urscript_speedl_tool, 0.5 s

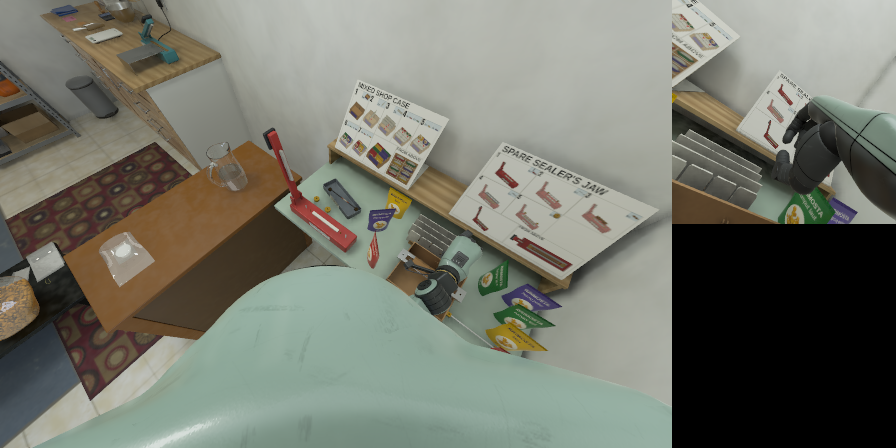R 410 686 323, 47 75 47, 53 -66 53, 5, tips 22 39 129, 24 74 131, 8 52 89, -13 48 80. Camera 1644, 0 86 51, 100 0 0

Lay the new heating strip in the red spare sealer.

speedl(in_tool([-0.212, -0.099, -0.028, 0.45, -0.14, -0.01]), a=5)
rq_move(245)
set_thumb([0.000, 0.000, 0.000])
set_index([0.000, 0.000, 0.000])
set_middle([0.000, 0.000, 0.000])
set_ring([0.000, 0.000, 0.000])
